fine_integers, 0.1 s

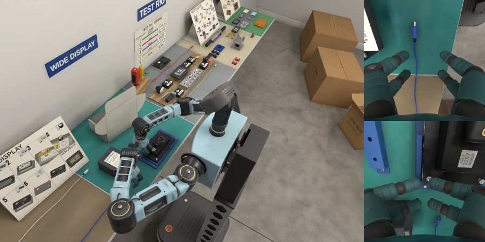R 420 48 49, 0 0 -100, -100 -7 0, 9, tips 19 -12 109, 19 13 109, -19 12 109, -19 -12 109. L 344 241 82, 0 0 -100, -100 -2 0, 47, tips 19 32 131, 19 -32 131, -19 -32 131, -19 32 131. Base. Camera -96 766 1299, 26 -62 -74, -86 -49 11
41960,4805,4871,22944,-21449,56,889,1861,-1239,10853,1857,1270,10935,-1857,1238,10876,-1857,-1199,10859,34434,24068,8241,-22415,21980,-19,4722,1902,3179,13094,1857,-3163,13086,-1857,-3248,13086,-1857,3209,13090,0,0,0

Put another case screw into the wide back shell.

45163,1168,6113,25777,-17930,53,894,1861,-1239,10953,1857,1296,10953,-1857,1262,10892,-1857,-1223,10875,34440,24051,8245,-22413,21980,-18,4724,1899,3235,13069,1857,-3106,13050,-1857,-3279,13080,-1857,3251,13092,-1,-1,-2
